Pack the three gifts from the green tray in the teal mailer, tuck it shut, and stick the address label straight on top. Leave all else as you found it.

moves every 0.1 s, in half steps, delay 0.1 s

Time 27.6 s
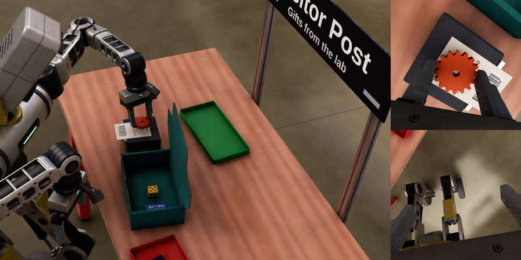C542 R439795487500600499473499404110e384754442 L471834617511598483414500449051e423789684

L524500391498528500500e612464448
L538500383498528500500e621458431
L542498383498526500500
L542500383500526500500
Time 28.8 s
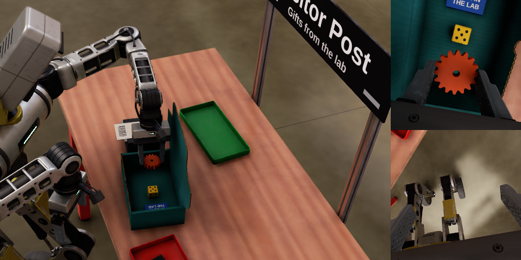C542 R439795487500600499473499404110e384754442 L483835578504598479402500480051e459780658

L500592502
L500582502e505524495
L500566500
L500548500500500498514
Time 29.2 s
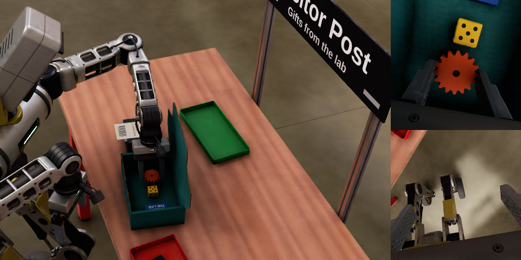C542 R439795487500600499473499404110e384754442 L483855578504598479402500479051e461787658

L500526500
L500508500500500500500
hold
hold
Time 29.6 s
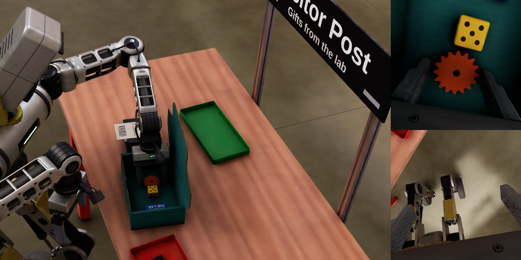C542 R439795487500600499473499404110e384754442 L483859578504598479402500480065e461788657

hold
L500446500
L498390502500502500500
L491366507502508498500
L482372513505518497500
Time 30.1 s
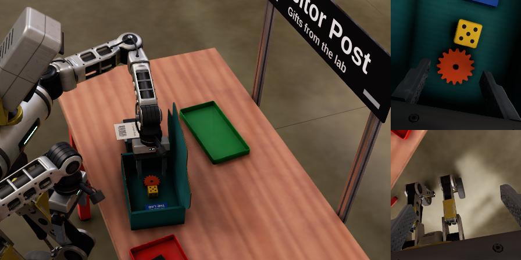C542 R439795487500600499473499404110e384754442 L483844579504598479402500481065e459782659

L466380523507532493500e479452515
L452384531510546489469e475452518
L443386537512554488500
L445396537514552490500
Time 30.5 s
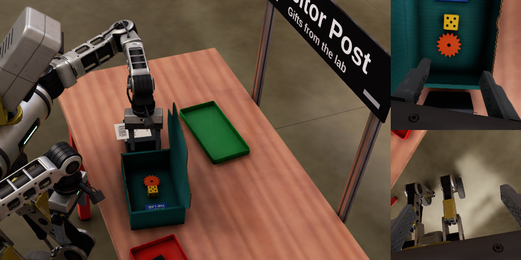C542 R439795487500600499473499404110e384754442 L475818584506598484401507507037e454773663

L465436525509534493500
L487478508
hold
hold
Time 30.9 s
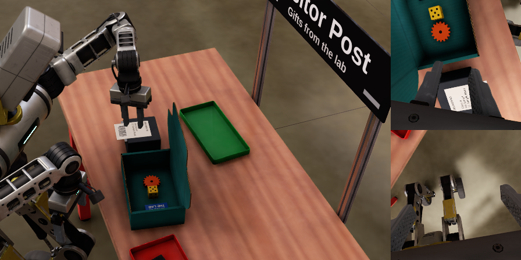C542 R439795487500600499473499404110e384754442 L469807588508599487404511527034e452770664

hold
hold
B499500504
B496500515
B492500530
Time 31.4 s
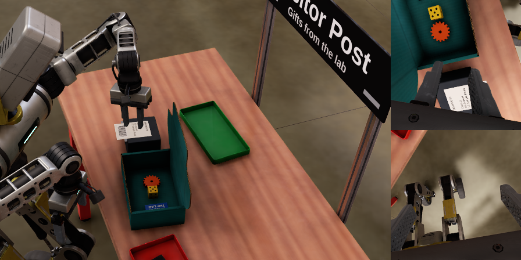C542 R440795487500600499474499404110e386754442 L469807589507599487404510526034e450770665

L499500504 B489500545
R500500502 B486499558
R501500502 B484499567
B482499571
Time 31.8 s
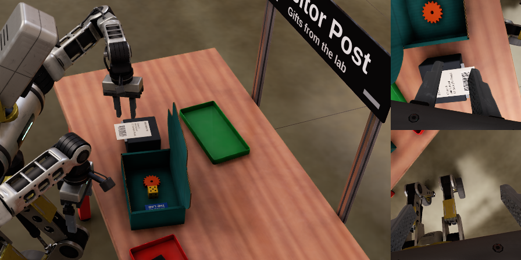C542 R445795499500600499488499401110e399754447 L459807604509599489401510512034e427771678

B482499571
B483499568
B485499561
L500500500 B488499550
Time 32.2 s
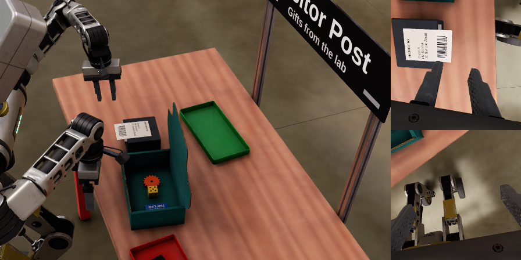C542 R450795516500600499508499400110e415753456 L441807622511599491401510492034e396771687

B492499537
L501500498 B495500521
R501500498
R500500497 L501500498
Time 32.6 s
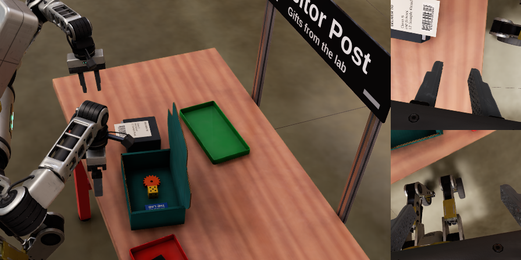C542 R451795524500600499518499402110e420753460 L433807628512599492402511483034e384771689

hold
hold
L500500500
hold
hold
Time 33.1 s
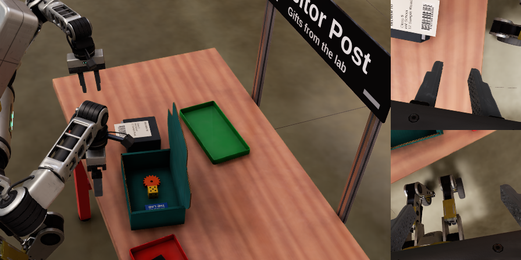C542 R450795524500600499517499402110e420754460 L433807628512599492402510483034e385770689

R539508503502528501460 L548500487500500503500
R580514508502558504460 L596498475499498504500
R602520508502570504460 L621502468500498507500
R597518508502570504464e534490541 L618500468499498504500
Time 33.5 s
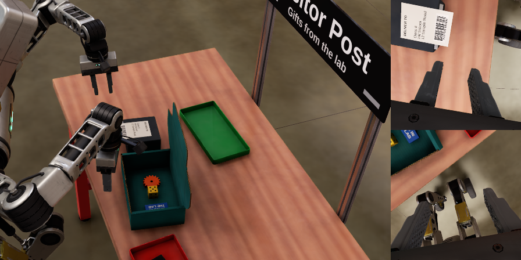C542 R464798525498600501484500401053e425753465 L449807624509599492402507482034e398768682

R595516508503570502500e534490546 L616498467499498504500
R599516509503570502500e537494551 L618498468499498504500
R599518509503568502500 L621500468499498504500
R596516509503568502500 L617498470499498504500
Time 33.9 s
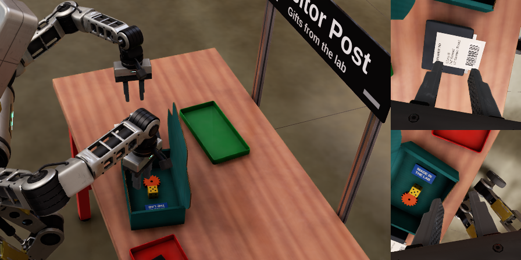C542 R484801527497600504438501421034e433752475 L474806617504600491402503480034e416767666

R585516508502560501500 L603500472
R573514508502552501500 L588500476500500503500
R567512506502548501500 L574500482
R574512506503554502500 L546498486500498500500
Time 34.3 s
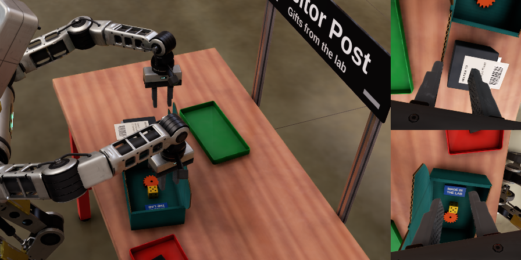C542 R499804528497600506414501449034e439754484 L491806613501600491402499480034e426767650

R583514507502558504500 L518500496
R559510507500540503500
R524504505500516500500
hold
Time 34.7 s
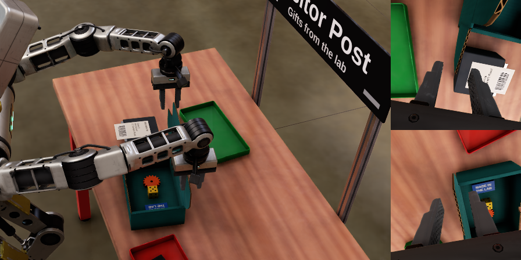C542 R512806530497600508402499479034e447760498 L495807612501600491402500479034e429768642

hold
R500514500 L500514500
R499530502 L500528497
R496538502 L499536494
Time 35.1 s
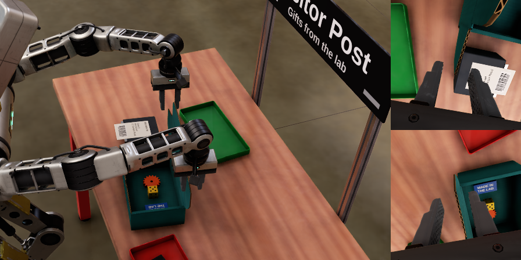C542 R512808529498600508402499479034e447760498 L495808611502600491402500479034e429768642

R498534503e497502490 L499534494
R499520502 L498522499
R499506502
hold
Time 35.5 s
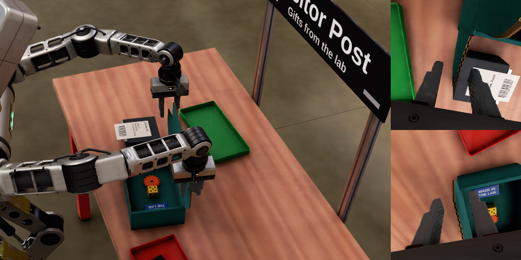C542 R512814530498600508402499479034e447761496 L495814611502600491402500479034e429771644

R500500500500500500466 L500498497500502500466
hold
R500500500 L500500500500500500500
hold
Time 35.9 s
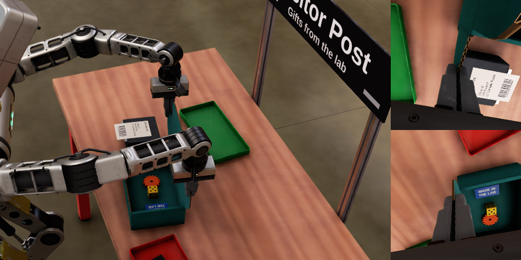C542 R512814530498600508402499479002e447761496 L495814610502600491402500479002e429771644

hold
hold
R487500498500528500500 L488500496500472500500
R474498499500556500500e483488458 L477498491500444500500e485484528
R467498501500568500500 L472498485500432500500
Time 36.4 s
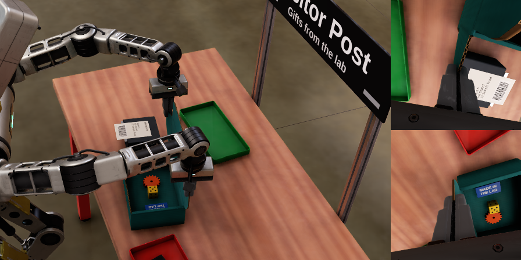C542 R509814530500600509400500499002e445760491 L492814610503600492408500461002e427770647

R469498505500570500500 L474498482500430500500
R470498511499570502500 L476498478500430500500
R471498514500570503500e487488481 L477496477500430500500
R473498518502570501500e490490486 L482498473500432500500
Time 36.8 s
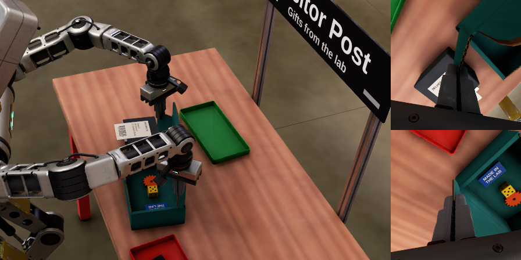C542 R503814531504600508412500547002e441756486 L487814606507600495439500421002e425767651

R473498520500570500500 L486498471500432500500
R477498523499570502500e493488503 L489500470500430500500
R480498525502568501500e499496504 L490498469500430500500
R482500526503566500500 L493500468500434497500
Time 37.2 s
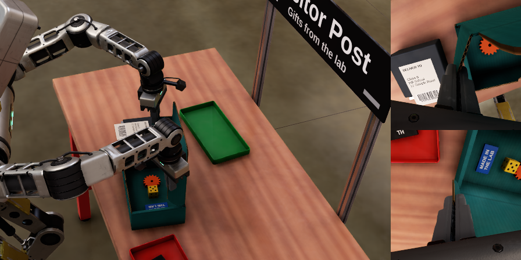C542 R498813536508600504446500584002e440754485 L485813600509600499485500401002e425764647

R481500523503562495500 L492500470500440493500
R476504520506550487500e487492481 L487504474500450483500
R470512511509536477500e479496461 L479512478501464474500
R464520502510520465500e470500442 L470520484504480463500
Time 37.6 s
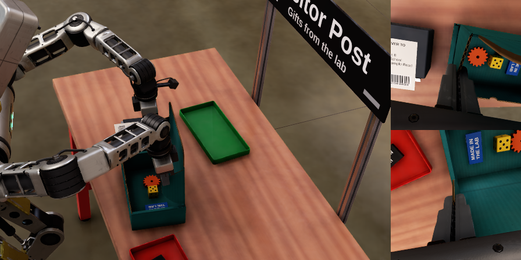C542 R493815540520598504480500598002e437752482 L482815594519598504522500402002e424760647

R460528494510508458500e466516430 L462528488508492457500
R460536491510500455500e473538427 L461536492512498452500
R465542490509498453500e479548436 L463542496512502452500
R471550492508494454500e489560446 L470548498514506453500
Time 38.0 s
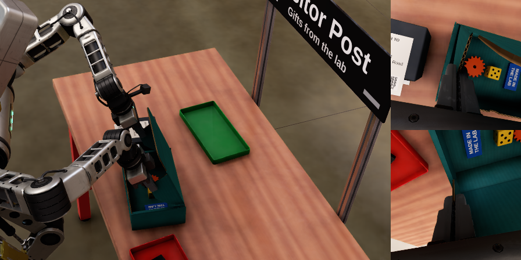C542 R486822538552585510482499598002e431758467 L474822592551585511523499403002e420755651

R477548491506494457520e496562458 L476548500514506456500
R486530495504496473500 L487532498508504471500
R496510499503498490500
L500502500
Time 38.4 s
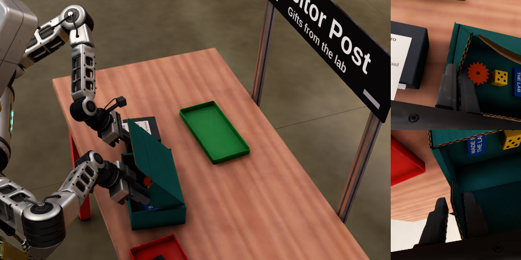C542 R482828537568572515479500598022e430766462 L471828592568572514520501402002e422756647

R500500500
hold
hold
R480478501501500506500
R458456500504502515500
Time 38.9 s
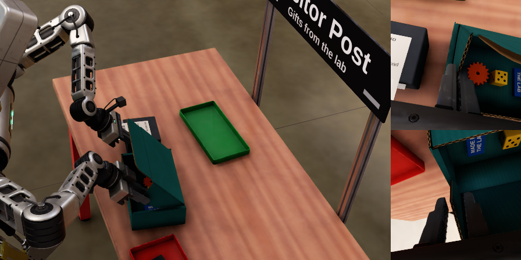C542 R481827537567573515479500598022e429766461 L471828592568572514520501402002e422756647

R448444507508504530500
R446446521512506545540
R450448536516508558540
R454452548518508564540e511468530
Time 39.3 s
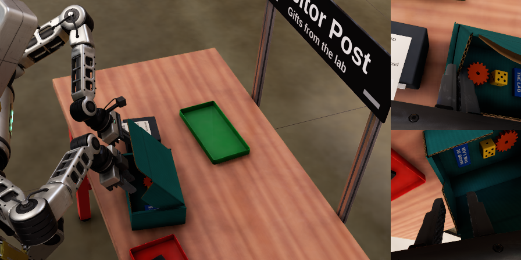C542 R470815541544588519486486598060e426760461 L471828592568572515520501402002e422756647

R459452554519508563530e521474537
R466452559517506559500e527482541
R477450560515504545500
R492450560509504529500
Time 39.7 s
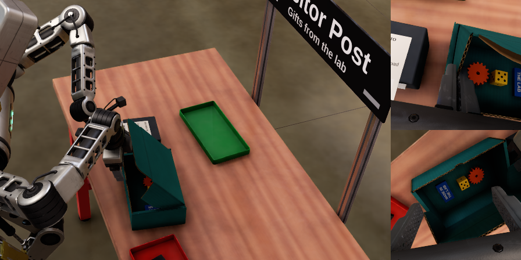C542 R463806551509595528498472596090e430756467 L471828592568572515520501402002e422756647

R509460550504502515500
R523476536
R529496521
R525514510
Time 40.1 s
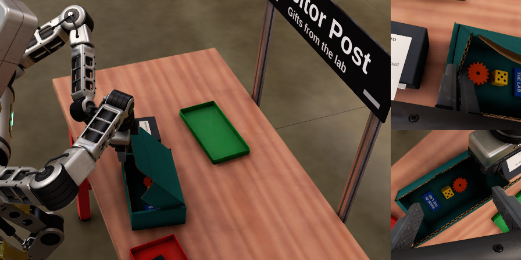C542 R466799561501595531502469595090e436753478 L471828592568572515520501402002e422756647

R510526503
R494530498
R483536496500498500500
R480542493 L500500500500500500520
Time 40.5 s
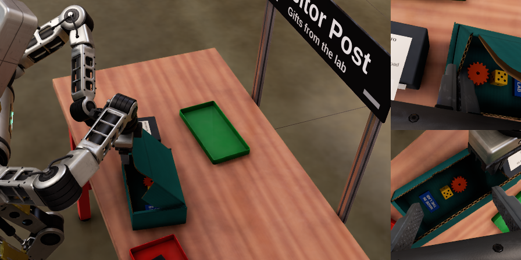C542 R466803561501595532501468595090e436754478 L471828592568572515520501402002e422756647

R488532496
R497518498
hold
L497496498
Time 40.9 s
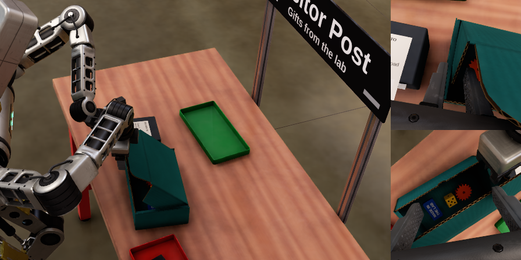C542 R464808561500595532501468595090e436756476 L471828592568572515520501402022e422756647

L482480494
L464462499499502502500
L462462537493510507500e451478569
L476476576486518512500e422500624
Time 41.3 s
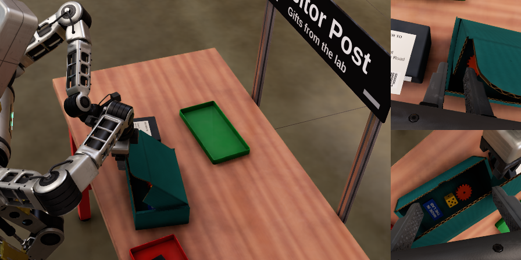C542 R464808560500595532501468595090e436756476 L465822594567573511517499402022e417752653

L508492586479528519500e409532642
R499504502 L538502574473534525500e420552617
R492510497 L570510550470536525500e456554569
R485520497 L589514524471538524500
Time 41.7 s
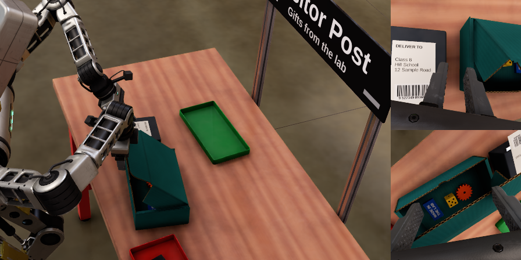C542 R463809561500595531501469595090e436756476 L471822609553583483497482402022e402761677

R482524494 L600516490473536520500
R482524494 L601518464477532518540
R483524496 L594522444478530517540
R483522496 L581522427481528516540
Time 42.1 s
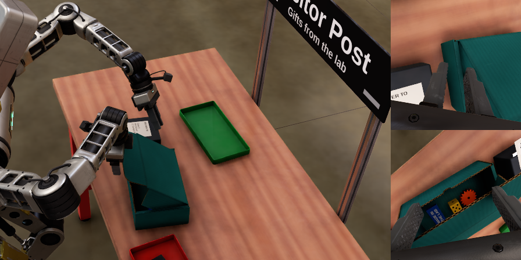C542 R460813560500595531501469595090e436757474 L490825606537584460480465409036e410770673

R490514497 L559524407482524514540
R496506499 L540524388485520511533
L525524385489518509500
R500502500500498500500 L515524393491514509500
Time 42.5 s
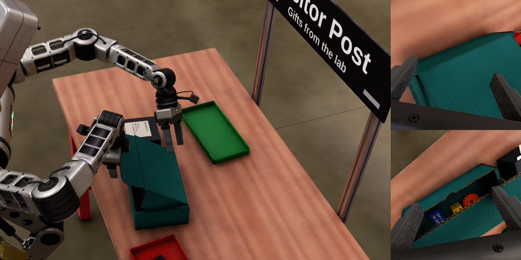C542 R458815559500595531501469595090e436758473 L502830586520580444470451418095e426781655

R500500500 L504526412494508505500
L494526432496504502500
L487520456
R500504500 L484516474
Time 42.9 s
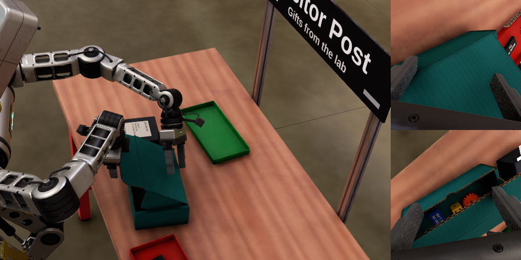C542 R458815559500595531500469595090e436758473 L502835568515579440467447422095e433787639

R501518498e500498500 L485512487
R501534498500498500500
R506542499
R509546501498498499500 L492508494
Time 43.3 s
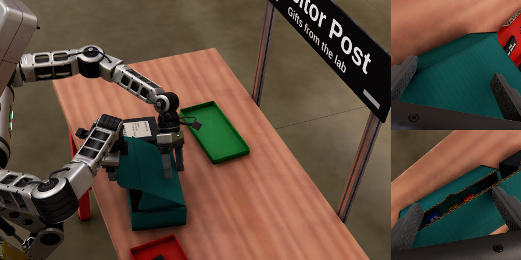C542 R457820559499595532500468595090e436759473 L502836567516579441466448422096e433787639

R514552505 L490510493
R517554504500496497500 L490512493
R515540503
hold
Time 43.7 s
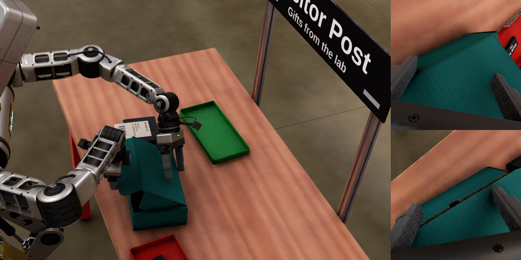C542 R458829559499594534498466594090e438763473 L502836567516579441466448422096e433787639

L490510493
hold
hold
R522514501496496499500 L496512492
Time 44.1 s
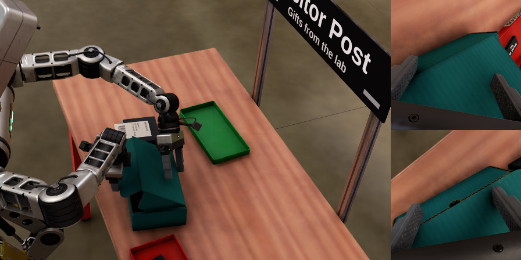C542 R459829559499594533498467594090e438763473 L502836567516579441466448422096e433787639

R539524503496492499500 L500514490498502506500
R545526505496490495500
R538520505500496490500
R518516503506520487500
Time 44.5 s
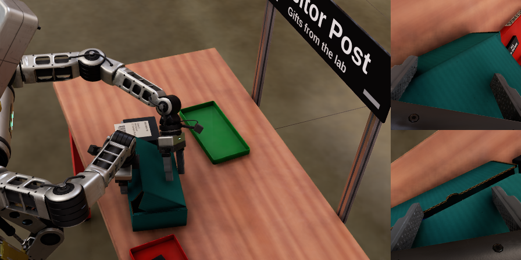C542 R466834560500595532492468594090e441766476 L502838566515579440466447422096e433788637

R503514500516544487500 L495506497
R500514497528542485500e473500459
R502514497530526485500 L494508498
R504508498521510491500 L496508499
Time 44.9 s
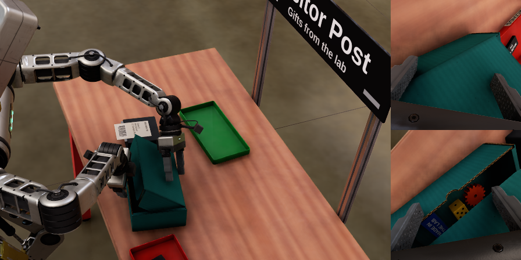C542 R466837560516589543510455589090e438766471 L502838566514579440467447422095e433788637

R503504500
hold
hold
R511502495498492496500 L496516499
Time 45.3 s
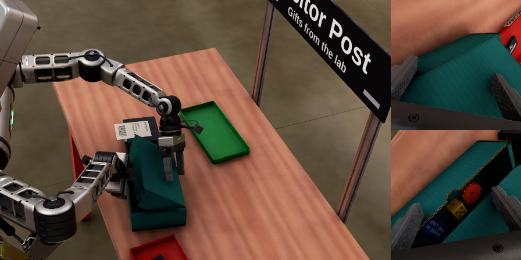C542 R466837560519585548510449586090e436768467 L502838566514578440467446422095e433789637

R514506490493482493500 L497524500
R513510489489486495500 L496528502
R510512493486496495500 L494528501
R509514494485500494500 L493530500
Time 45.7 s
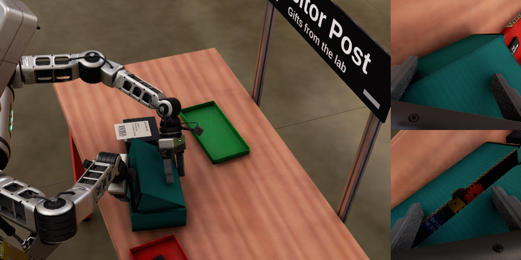C542 R467839558518587545501454589090e436769467 L503840566515578439467446423095e433790637

R508514496482498494500 L494532498
R508514496483496496500 L492534497
R505512496485494497500 L491534499
R502508497488492499500 L491534499
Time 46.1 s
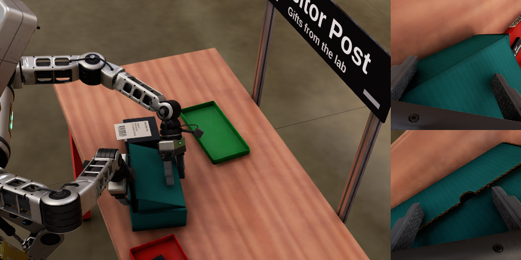C542 R467842557519592535497465594090e439767472 L503843566515577438467445423096e433792637

R500506497493490503500 L493534500
R489502495498488503500 L493536500
R480496493500486503500e491496489 L496534499
R479482495501490506500 L496532499
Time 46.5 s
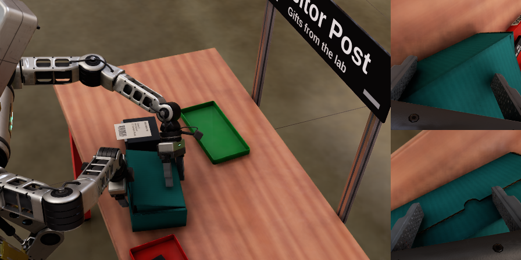C542 R464843556514594533488469594090e439766472 L502846566513578438467445423096e433794636

R482468497503496510500 L499522502
R488456499506500512500 L499516502
R496454499506502512500 L499516502
R500470500504502508500
